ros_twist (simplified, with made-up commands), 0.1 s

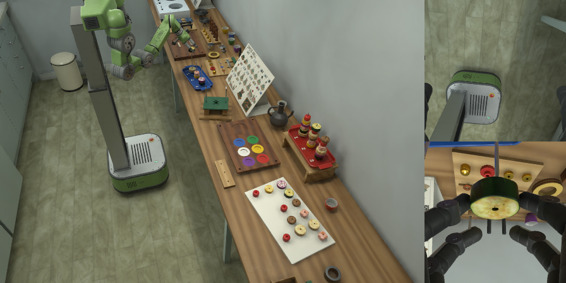R 535 103 1061, 57 8 -82, -15 99 -1, 41, tips 18 -28 147, 18 29 146, -18 22 146, -18 -22 145. L 95 751 1008, 0 0 -100, 100 10 0, 126, tips 18 74 147, 18 -74 147, -18 -74 147, -18 74 147. Base. Camera 109 -1836 2141, 20 68 -71, 96 -28 0

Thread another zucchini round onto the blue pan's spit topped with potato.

right_twist: {linear: {x: 0.000, y: 0.000, z: 0.000}, angular: {x: 0.00, y: 0.00, z: 0.00}}
right_gripper: {position: 0.026}
right_thumb: {thumb_x: 0.000, thumb_y: 0.000, thumb_z: 0.000}
right_index: {index_x: 0.000, index_y: 0.000, index_z: 0.000}
right_middle: {middle_x: 0.000, middle_y: 0.000, middle_z: 0.000}
right_ring: {ring_x: 0.000, ring_y: 0.000, ring_z: 0.000}
left_twist: {linear: {x: 0.000, y: 0.000, z: 0.000}, angular: {x: 0.00, y: 0.00, z: 0.00}}
left_gripper: {position: 0.126}
left_thumb: {thumb_x: 0.000, thumb_y: 0.000, thumb_z: 0.000}
left_index: {index_x: 0.000, index_y: 0.000, index_z: 0.000}
left_middle: {middle_x: 0.000, middle_y: 0.000, middle_z: 0.000}
left_ring: {ring_x: 0.000, ring_y: 0.000, ring_z: 0.000}
cmd_vel: {linear: {x: 0.000, y: 0.000}, angular: {z: 0.00}}
